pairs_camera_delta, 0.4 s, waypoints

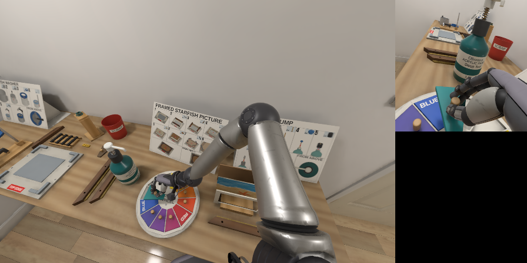R -173 255 579, -45 83 32, -74 -55 40, 8, tips 13 29 104, 20 48 106, 5 50 105, -8 31 49. Base. Camera 696, 0 -70 -71

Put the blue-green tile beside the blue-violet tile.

position x=-9 y=-20 z=+28 rotation rx=-0.2 ry=+0.4 rz=+1.6 grip=-8 thumb thumb_x=+1 thumb_y=+6 thumb_z=-2 index index_x=-1 index_y=-4 index_z=-1 middle middle_x=-1 middle_y=-3 middle_z=-1 ring ring_x=+0 ring_y=+0 ring_z=-1 | base forward=+0 left=+0 turn_left=+0.0
